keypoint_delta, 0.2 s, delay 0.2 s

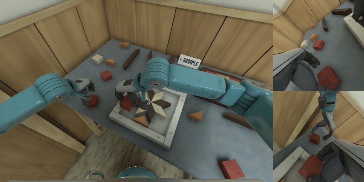R -43 429 274, 0 100 0, -89 0 46, 47, tips 15 10 125, 21 72 125, 4 72 126. L -225 463 320, 0 100 0, -2 0 -100, 71, tips 15 -4 125, 21 -89 126, 4 -90 125. Base. Camera 517, 0 80 61, 100 0 0

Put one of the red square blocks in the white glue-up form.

R499521502488500508512500493t501514499i500491498m500494499 L500500500t500500500m500500500 B500500500
